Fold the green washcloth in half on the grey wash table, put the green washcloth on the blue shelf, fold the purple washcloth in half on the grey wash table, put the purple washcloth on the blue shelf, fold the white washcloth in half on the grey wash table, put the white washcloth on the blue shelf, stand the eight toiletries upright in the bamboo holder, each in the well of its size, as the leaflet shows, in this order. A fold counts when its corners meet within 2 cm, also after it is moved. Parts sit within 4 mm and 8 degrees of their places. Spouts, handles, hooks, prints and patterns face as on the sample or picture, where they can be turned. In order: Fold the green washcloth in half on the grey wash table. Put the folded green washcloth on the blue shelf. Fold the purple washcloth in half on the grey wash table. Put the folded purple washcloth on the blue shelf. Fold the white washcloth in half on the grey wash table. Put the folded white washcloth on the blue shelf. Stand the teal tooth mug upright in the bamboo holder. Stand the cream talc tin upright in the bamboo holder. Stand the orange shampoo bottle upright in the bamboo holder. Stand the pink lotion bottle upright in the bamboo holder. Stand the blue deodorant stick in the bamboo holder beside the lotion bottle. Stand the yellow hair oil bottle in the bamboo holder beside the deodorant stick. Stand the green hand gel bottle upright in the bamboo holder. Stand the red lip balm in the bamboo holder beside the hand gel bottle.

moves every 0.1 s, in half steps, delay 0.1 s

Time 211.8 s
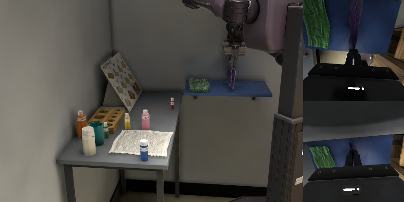C518 R617607779502598521599501485004e675585709 L610607731502598520599501485004e547507688

R453498505501500504500 L453498505
R453498505501500504500 L453500505501500504500
R451498504501500504500 L451500504501500504500e482492485
R451498504501500504500 L451500504501500504500e480490483
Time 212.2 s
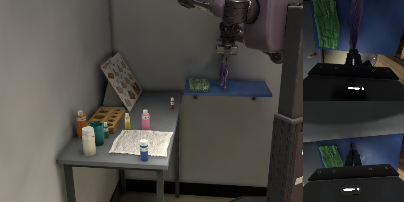C518 R606607780500598521599504485004e668583711 L599607733499598521599504485004e542506684

R451498504501498504500 L451500504501500504500
R455500503501498504500 L455500505
R461500504501500504500 L461500504499500504500
R469500503501500504500 L469500503
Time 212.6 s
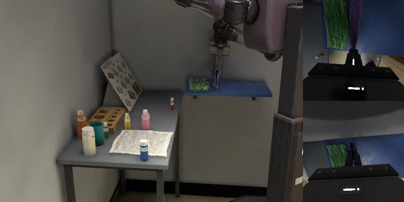C518 R596607781497598522599506486004e663580712 L590607734497598522599506485004e539505681

R480500501501500504500 L479502503501500504500
R488502500 L488502500
R496502499500500502500 L496502497
R504504499499500504500 L503506496
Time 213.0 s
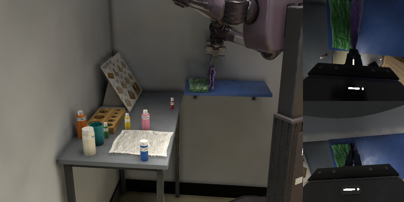C518 R591608782495597522599508485004e660579713 L584607735495597522598509485004e537505679

R509508497 L507510497500500502500
R511512496 L511510498
R515512496 L515512496
R517514497502500502500 L515512496502498502500
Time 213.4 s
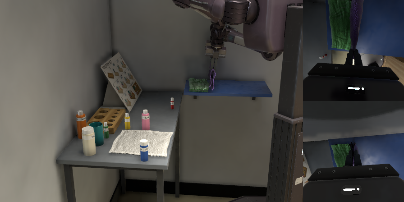C518 R592610782494597522598509485004e661580711 L586610735494597522598510485004e538507681

R517512497 L517512497
R517514495 L519514495
R519512495 L519512495
R521510495 L521510495e514506512
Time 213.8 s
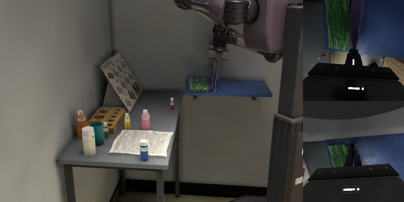C518 R595613782493597522598511485004e663582709 L589613734493597522598511486004e540508683

R525510494 L525510496e520504515
R529508495 L529510495
R533510493 L532508493
R533508495 L533508493
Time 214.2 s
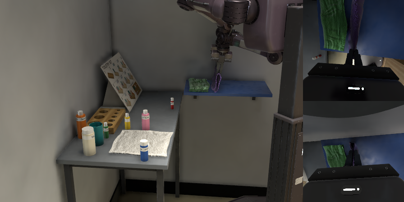C518 R601616781493597522598511486004e668585706 L595616733493597522598511486004e545510687

R532512493 L532512493
R530514493 L530516493
R527516494500500498500 L528518492500502498500
R527518494 L527518494
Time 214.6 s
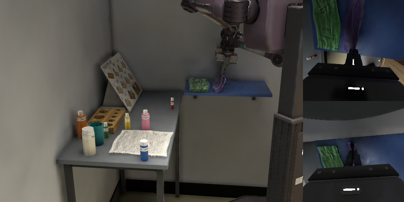C518 R608619780493597522598510485004e673588703 L601619732493597522598510486004e549514690

R525520494498500498500 L525518494498500498500
R525522494498500498500 L525520494
R525520494500500498500 L525520496501500496500
R523522494501500496500 L523522494501500496500
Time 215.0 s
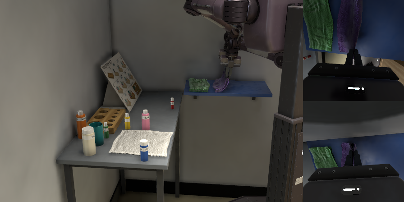C518 R613623779495598521599509485004e675589701 L606623732494598521598509485004e552517692

R521524493 L521524493501500496500e513516508
R519522495500500498500 L519524493
R519522495500500498500 L517522495500500498500
R515520496499500496500 L515522496499500496500
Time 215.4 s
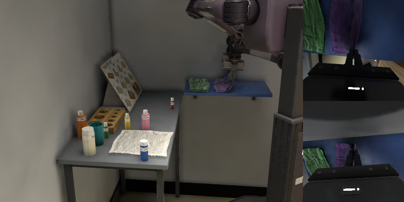C518 R618628778497598522599506486004e678591699 L611628731497598522599506485004e555520693

R515522494 L515522496
R513524496500500498500 L513522494500500498500
R513524496500500498500 L513522494500500498500
R513522494501500496500 L513524496501500496500
